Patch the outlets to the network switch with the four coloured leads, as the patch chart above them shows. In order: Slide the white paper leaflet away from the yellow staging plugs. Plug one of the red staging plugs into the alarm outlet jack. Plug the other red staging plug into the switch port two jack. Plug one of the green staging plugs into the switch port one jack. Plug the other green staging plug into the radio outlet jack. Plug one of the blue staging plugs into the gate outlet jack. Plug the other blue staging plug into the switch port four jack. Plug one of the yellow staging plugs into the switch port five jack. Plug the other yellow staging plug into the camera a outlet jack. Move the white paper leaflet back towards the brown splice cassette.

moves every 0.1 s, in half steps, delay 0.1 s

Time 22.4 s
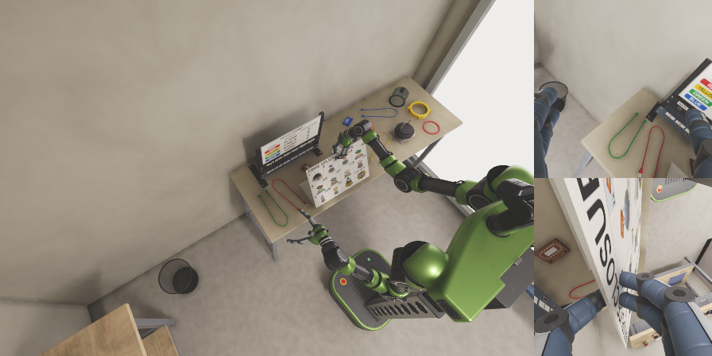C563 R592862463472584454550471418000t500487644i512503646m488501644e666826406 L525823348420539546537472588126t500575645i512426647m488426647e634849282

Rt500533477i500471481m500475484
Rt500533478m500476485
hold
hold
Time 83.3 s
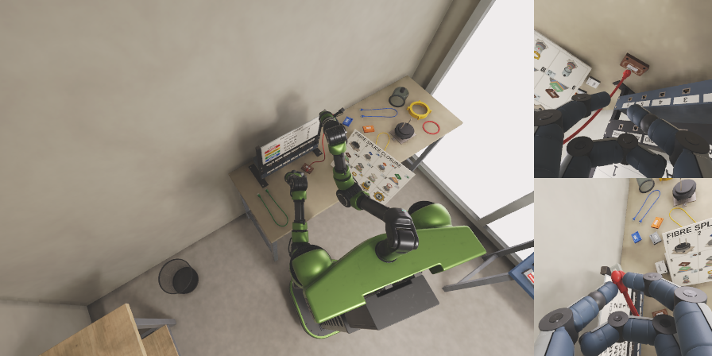C563 R572788475529571565562537431000t500486647i512508643m488478597e593828388 L537877445540572557409525533000t500513645i512479647m488521597e531857324

L522560551505520507500
L526558548506520505500
L525552541506518505500
L521540530505514503500
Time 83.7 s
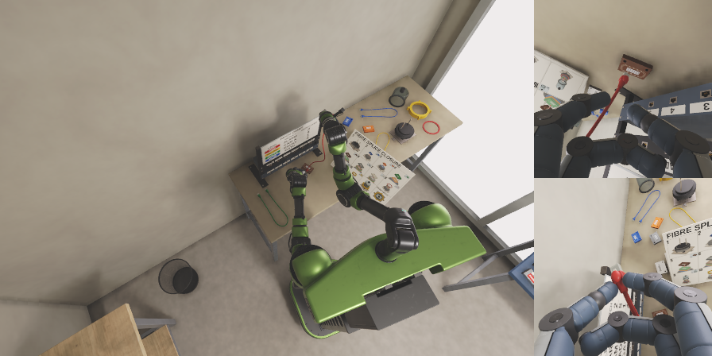C563 R572787475529571565562537431000t500486647i512508643m488478597e593828388 L541888454544572554413520545000t500513645i512479647m488521597e531855330

L515524519504510502500
R502498496 L509510509
hold
hold
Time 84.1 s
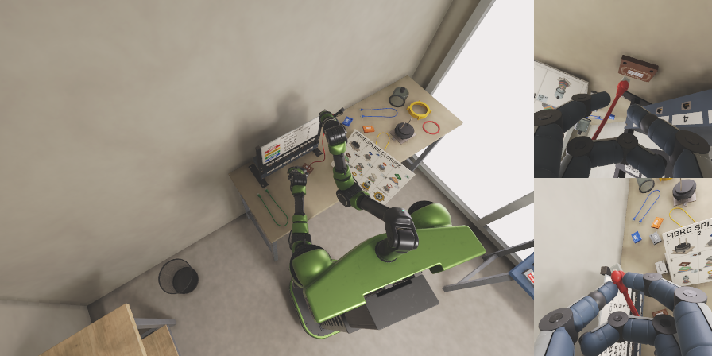C563 R572788475529571565562537431000t500486647i512508643m488478597e593828388 L544893459547571552416518552000t500513645i512479647m488521597e532853334

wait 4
L501498498
hold
hold
L504504502
L507512508502500501500
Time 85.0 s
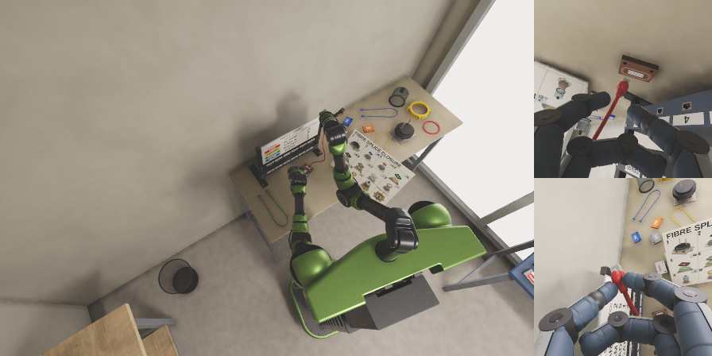C563 R572788475529571565562537431000t500486647i512508643m488478597e593828388 L544893459547571552416518552000t500513645i512479647m488521597e532853334

L514524513503500499500
L517532519
L519534520503502499500
L519530520503502499500
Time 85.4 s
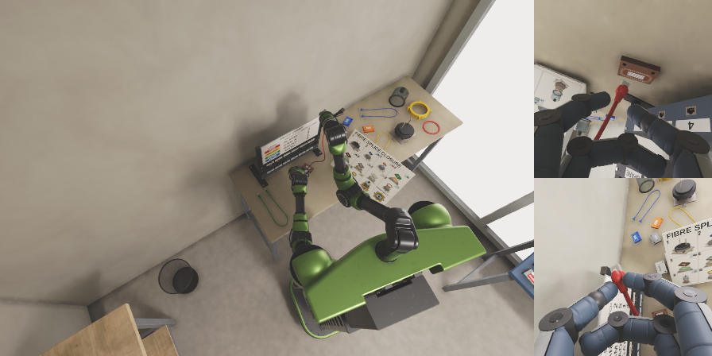C563 R572788475529571565562537431000t500486647i512508643m488478597e593828388 L546897462547570553416517552000t500513645i512479647m488521597e532852336

L519520516
L516512512
L514506509
L508502506
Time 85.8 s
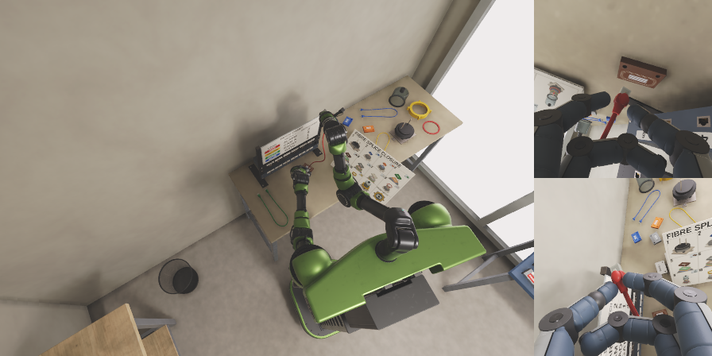C563 R572788475529571565562537431000t500486647i512508643m488478597e593828388 L549902465548570553417517553000t500513645i512479647m488521597e533850340

L505500503
hold
hold
hold
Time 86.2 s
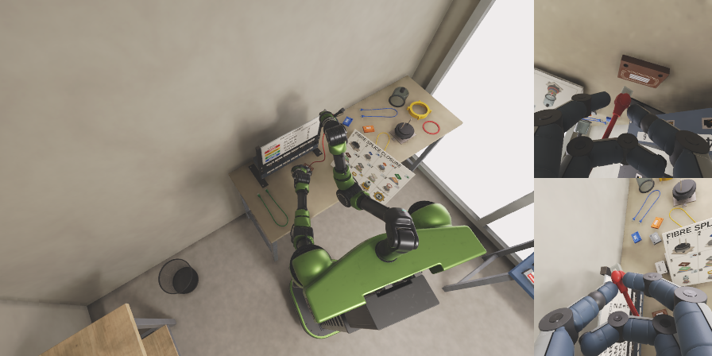C563 R572788475529571565562537431000t500486647i512508643m488478597e593828388 L551902466548570553417517553000t500513645i512479647m488521597e534849341

Li500510500
Li500527488
Li500526488
Lt500499500i500525486
Lt500494498i500524484
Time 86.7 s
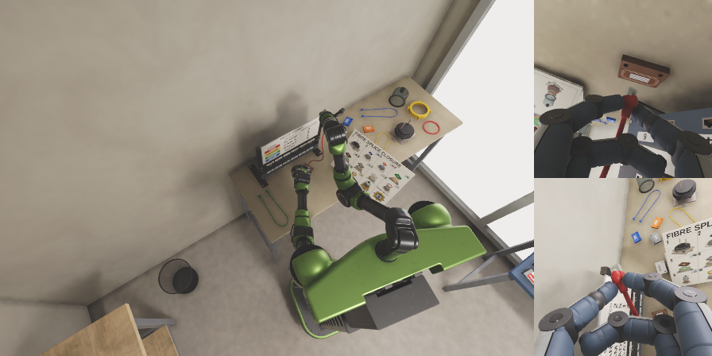C563 R573788475529571565562537431000t500486647i512508643m488478597e593828388 L551902466548570553417517553000t500517647i512494642m488521597e534849341

Lt500488497i500523484
Lt500481494i500523483
Lt500474490i500522482
Lt500468486
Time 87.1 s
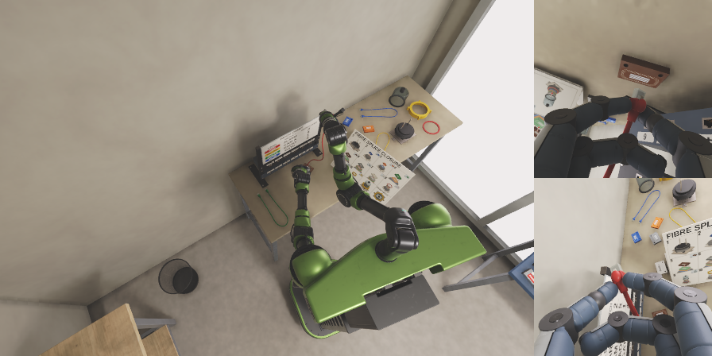C563 R572788475529571565562537431000t500486647i512508643m488478597e593828388 L551902466548570553417517553000t500520648i512499638m488521597e534849341

Lt500465483
hold
hold
Lt500485494
